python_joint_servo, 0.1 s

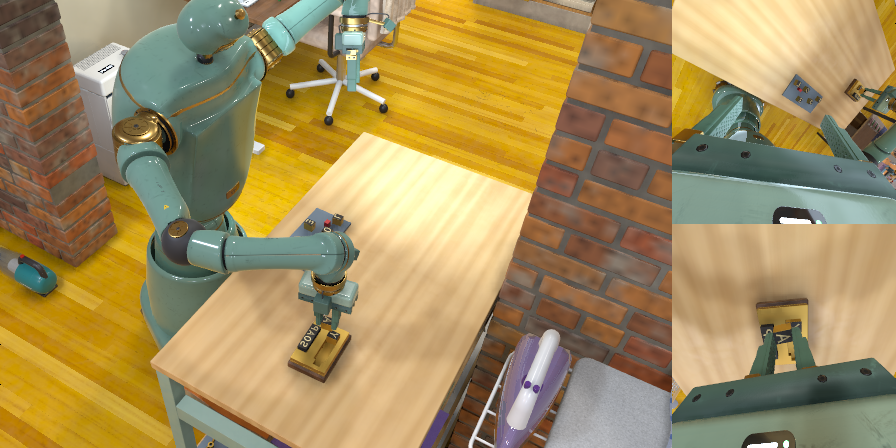R joints 96 38 -73 63 -142 123 61, 635 -322 80, 1 2 -100, 99 17 1, 23. L joints 150 57 -97 119 156 -101 119, 411 185 310, 22 -31 -92, 35 -86 37, 110. Torso joints 238. Base. Camera 1021 -1075 1185, -32 64 -70, 87 49 4
right.servo_j([1.679, 0.661, -1.271, 1.094, -2.485, 2.142, 1.066])
right.gripper.move(0.023)
left.servo_j([2.615, 0.997, -1.698, 2.070, 2.721, -1.757, 2.079])
left.gripper.move(0.110)
torso.move(0.238)
base.move(0.000, 0.000, 0.000)

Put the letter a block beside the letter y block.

right.servo_j([1.687, 0.633, -1.272, 0.973, -2.493, 2.111, 1.102])
right.gripper.move(0.000)
left.servo_j([2.615, 0.997, -1.698, 2.069, 2.723, -1.757, 2.079])
